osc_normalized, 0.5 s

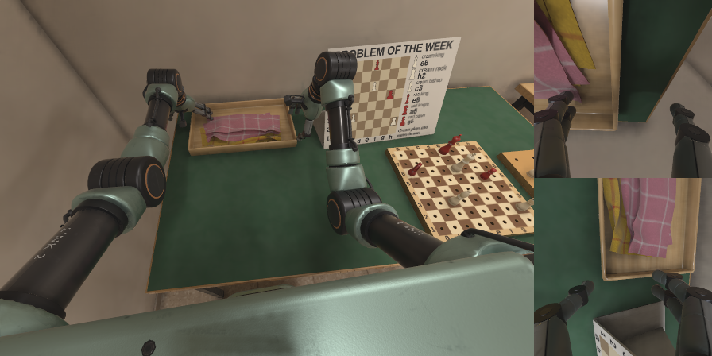R 625 -185 89, 29 18 -94, 95 0 30, 80, tips 0 -49 146, 12 48 147, -12 48 146. L 787 181 27, 46 1 -89, 2 100 2, 126, tips 0 75 146, 12 -75 146, -12 -74 146. Base. Head -9 57. Camera 123 -11 579, 53 -8 -84, -15 -99 0

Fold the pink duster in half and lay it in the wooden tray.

[0.000, 0.000, 0.000, 0.000, 0.000, 0.000, -0.27, 0.000, 0.000, 0.000, 0.000, 0.000, 0.000, 0.000, 0.000, 0.000, -0.030, 0.071, -0.009, 0.000, 0.000, 0.000, -1.00, 0.000, 0.000, 0.000, 0.000, 0.007, 0.005, 0.000, 0.000, 0.000, 0.000, 0.000, 0.000, 0.000, 0.000]
